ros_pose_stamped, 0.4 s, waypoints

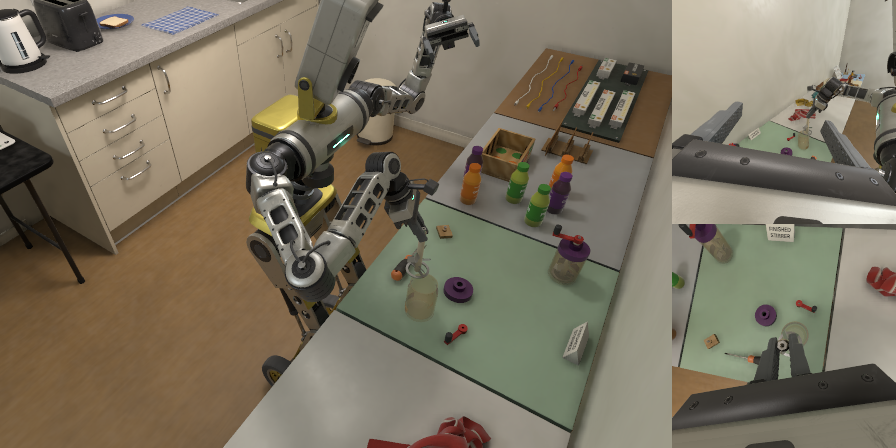R 398 -79 274, 47 18 -86, 37 -93 0, 15. L 244 348 540, 60 -80 -7, -78 -56 -28, 110. Base. Camera 701 -888 1079, -41 61 -68, 83 56 0
right_pose: {position: {x: 0.3982, y: -0.0795, z: 0.2736}, orientation: {x: -0.948, y: -0.180, z: -0.258, w: 0.047}}
right_gripper: {position: 0.0147}
left_pose: {position: {x: 0.2436, y: 0.3475, z: 0.5397}, orientation: {x: 0.601, y: -0.416, z: 0.647, w: 0.218}}
left_gripper: {position: 0.1100}
base: {forward: 0.0000, left: 0.0000, turn_left: 0.000}

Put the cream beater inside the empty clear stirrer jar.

right_pose: {position: {x: 0.3860, y: -0.1028, z: 0.2723}, orientation: {x: -0.952, y: -0.164, z: -0.255, w: 0.041}}
right_gripper: {position: 0.0003}
left_pose: {position: {x: 0.2446, y: 0.3469, z: 0.5394}, orientation: {x: 0.601, y: -0.416, z: 0.646, w: 0.217}}
base: {forward: 0.0002, left: -0.0001, turn_left: 0.000}
